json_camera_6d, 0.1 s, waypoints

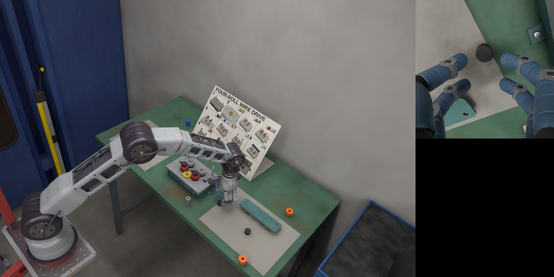R 73 252 1429, -9 75 66, -34 -64 69, 39, tips 19 -28 146, 18 27 146, -18 27 146, -18 -27 146. Base. Camera 1156, 9 -75 -65
{"arm": {"position": [0.073, 0.252, 1.429], "rotation": [-0.938, 0.159, -0.308, -0.335, -0.642, 0.690], "gripper": 0.039, "thumb": [0.019, -0.028, 0.146], "index": [0.018, 0.027, 0.146], "middle": [-0.018, 0.027, 0.146], "ring": [-0.018, -0.027, 0.146]}, "base": [0.000, 0.000, 0.000]}

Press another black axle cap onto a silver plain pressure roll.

{"arm": {"position": [0.073, 0.252, 1.429], "rotation": [-0.939, 0.160, -0.305, -0.334, -0.641, 0.691], "gripper": 0.039, "thumb": [0.019, -0.028, 0.146], "index": [0.018, 0.028, 0.146], "middle": [-0.018, 0.027, 0.146], "ring": [-0.018, -0.027, 0.146]}, "base": [-0.001, 0.000, 0.000]}
